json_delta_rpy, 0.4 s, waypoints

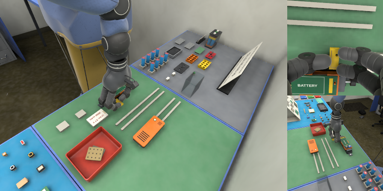R 570 -213 839, 1 -3 -100, 15 -99 3, 8, tips 0 -18 159, 15 13 161, -15 13 161. Camera 908 -416 1325, -47 47 -75, 64 76 8

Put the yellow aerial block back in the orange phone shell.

{"arm": {"position": {"x": -55.4, "y": -8.8, "z": 17.6}, "rotation": {"roll": 0.5, "pitch": 0.6, "yaw": 0.5}, "grip": 0.00, "thumb": {"thumb_x": 0.0, "thumb_y": 8.5, "thumb_z": -4.5}, "index": {"index_x": 0.0, "index_y": -7.0, "index_z": -4.0}, "middle": {"middle_x": 0.0, "middle_y": -7.1, "middle_z": -4.0}}}
